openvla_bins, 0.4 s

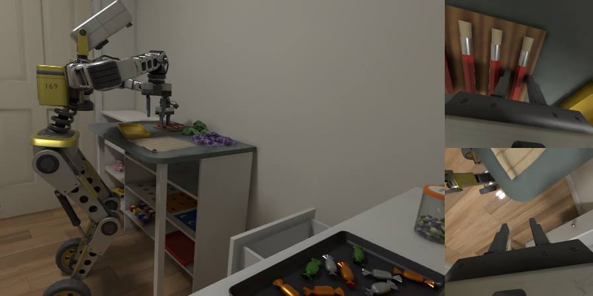R -261 -134 1189, -7 97 23, 95 0 31, 44. L -357 -135 1870, -7 97 23, -66 13 -74, 35. Base. Camera 1142, 7 -97 -23

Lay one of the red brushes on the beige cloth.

128 128 128 128 128 128 102 128 128 128 128 128 128 23 128 128 128
